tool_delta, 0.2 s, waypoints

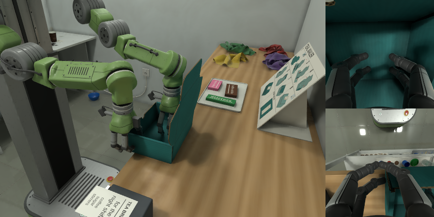R -110 493 569, 0 100 0, 39 0 92, 0, tips 19 -8 146, 18 5 147, -18 50 148, -18 8 136. L 39 500 695, 1 100 -1, 43 0 90, 46, tips 18 28 145, 18 -34 145, -18 -29 145, -18 31 145. Base. Camera 1317, 1 51 86, 100 -2 0

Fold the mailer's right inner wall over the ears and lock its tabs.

R499497500500500500501t500503499i500495498m500497500r500504497 L507504520499501500504t500504501i500501502m500497502r500502501 B500500500
